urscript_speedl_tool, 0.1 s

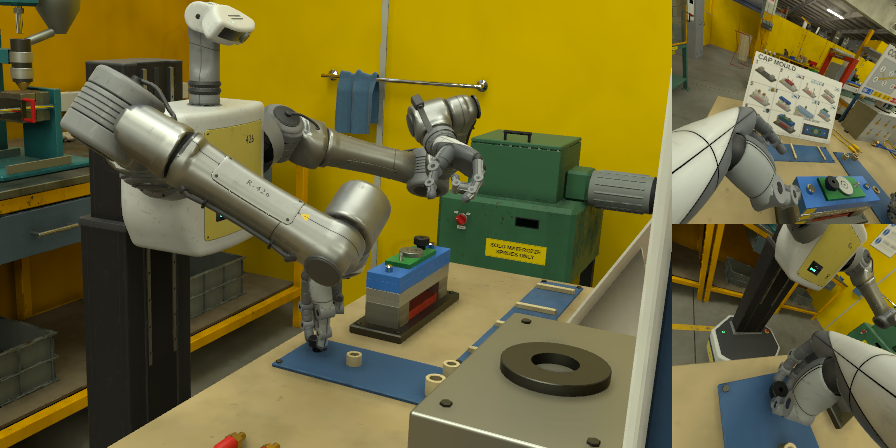R -10 454 1137, 1 100 0, -27 0 96, 18, tips 16 33 134, 26 68 136, 6 67 135, -11 44 70. L 215 304 1465, -35 58 -74, -91 0 42, 30, tips 13 -18 134, 16 -83 135, 7 -47 80, -11 -43 71. Base. Camera 484, 1 24 97, 100 -3 0

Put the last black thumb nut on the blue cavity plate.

speedl(in_tool([-0.002, -0.002, -0.031, 0.00, 0.00, 0.00]), a=5) # right
rq_move(247) # right
set_thumb([0.000, 0.000, 0.000]) # right
set_index([0.000, 0.000, 0.000]) # right
set_middle([0.000, 0.000, 0.000]) # right
set_ring([0.000, 0.000, -0.014]) # right
speedl(in_tool([0.000, 0.000, 0.000, 0.00, 0.00, 0.00]), a=5) # left
rq_move(180) # left
set_thumb([0.000, 0.000, 0.000]) # left
set_index([0.000, 0.000, 0.000]) # left
set_middle([0.000, 0.000, 0.000]) # left
set_ring([0.000, 0.000, 0.000]) # left
set_base([0.000, 0.000, 0.00])
